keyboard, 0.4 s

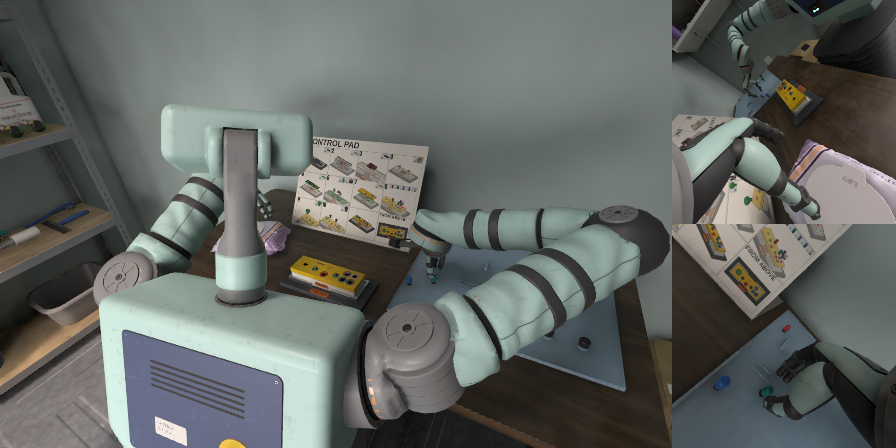R 190 544 647, 0 100 0, 51 0 86, 29, tips 13 19 104, 17 60 105, 3 60 105. L -284 463 864, 0 100 0, -88 0 47, 81, tips 13 10 103, 18 -89 104, 3 -90 105. Base. Camera 1342, -5 52 85, 100 9 0

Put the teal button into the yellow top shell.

R> f6 x8 thumb 0 5 0 index 0 -4 0 middle 0 -5 0
